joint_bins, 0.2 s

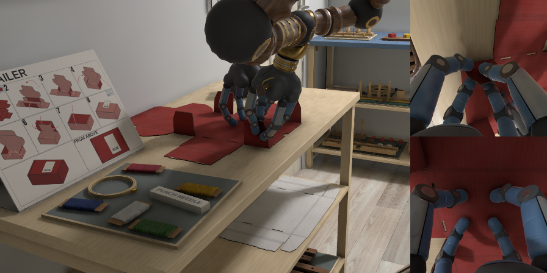R joints 41 37 -93 98 38 -94 12, 565 -55 21, 0 0 -100, 72 69 0, 59, tips 0 -39 178, 39 0 179, 0 40 178, -40 0 178. L joints 56 53 -131 127 17 -86 -48, 445 100 53, 35 -1 -94, 67 70 24, 9, tips 0 14 180, 25 0 179, 0 -14 180, -14 0 180. Torso joints 504. Base. Camera -83 1254 485, 49 -81 -33, -86 -51 -5

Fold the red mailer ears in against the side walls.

128 128 128 128 128 128 128 87 128 128 128 129 128 128 128 128 128 128 128 128 128 128 128 128 128 128 128 0 128 120 123 115 128 121 128 139 120 139 128 120 128 128 128 128
